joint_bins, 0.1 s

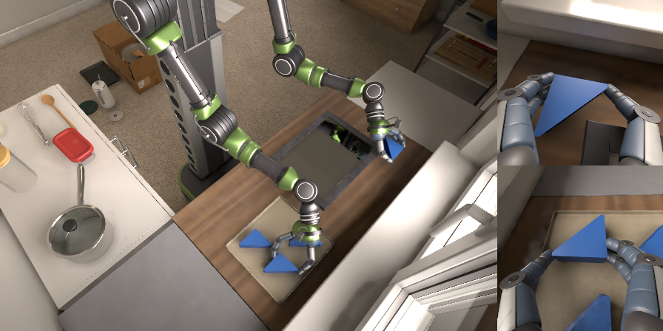R joints -12 25 57 121 48 11, 693 -274 908, 12 -78 -62, -99 -15 0, 72, tips 0 -46 146, 12 45 147, -12 43 147. L joints 17 11 83 55 -63 48, 699 307 943, 78 11 -61, 13 -99 0, 71, tips 0 44 145, 12 -44 146, -12 -45 146. Torso joints 714. Base. Camera 782 -532 1869, -38 37 -85, 69 73 0

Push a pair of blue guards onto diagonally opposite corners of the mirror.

128 128 128 128 128 128 113 128 128 128 128 127 127 128 128 128 128 128 128 128 128 128 113 128 128 128 128 128 128 128 128 128 128 128 128 128
